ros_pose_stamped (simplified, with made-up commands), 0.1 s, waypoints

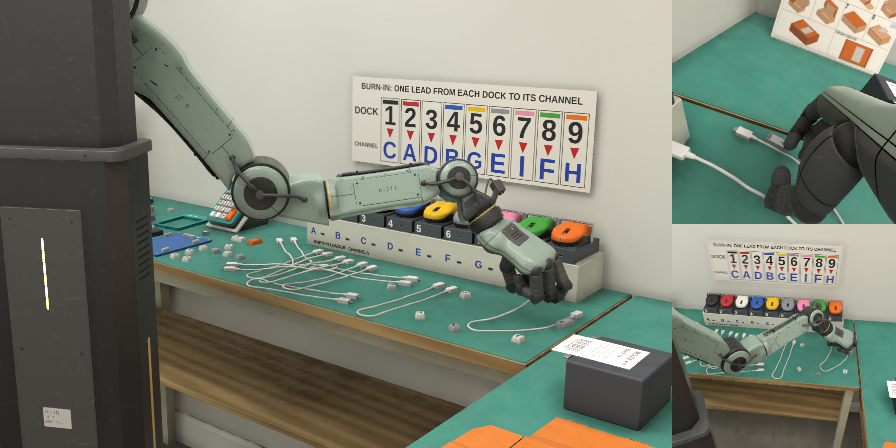R 232 -718 39, 24 -17 -95, -56 -83 1, 13, tips 22 34 128, 23 79 131, 8 53 89, -14 49 79. Base. Camera -1298 -672 552, 95 20 -24, 21 -98 0
pose: {position: {x: 0.2316, y: -0.7183, z: 0.0389}, orientation: {x: 0.945, y: -0.291, z: 0.143, w: 0.048}}
gripper: {position: 0.0133}
thumb: {thumb_x: 0.0222, thumb_y: 0.0336, thumb_z: 0.1283}
index: {index_x: 0.0231, index_y: 0.0792, index_z: 0.1306}
middle: {middle_x: 0.0082, middle_y: 0.0528, middle_z: 0.0888}
ring: {ring_x: -0.0136, ring_y: 0.0486, ring_z: 0.0791}
base: {forward: 0.0000, left: 0.0000, turn_left: 0.000}

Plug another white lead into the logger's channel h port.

pose: {position: {x: 0.1883, y: -0.7069, z: 0.0389}, orientation: {x: 0.945, y: -0.296, z: 0.131, w: 0.042}}
gripper: {position: 0.0132}
thumb: {thumb_x: 0.0221, thumb_y: 0.0331, thumb_z: 0.1288}
index: {index_x: 0.0231, index_y: 0.0790, index_z: 0.1306}
middle: {middle_x: 0.0082, middle_y: 0.0529, middle_z: 0.0891}
ring: {ring_x: -0.0136, ring_y: 0.0487, ring_z: 0.0793}
base: {forward: 0.0002, left: 0.0000, turn_left: 0.001}
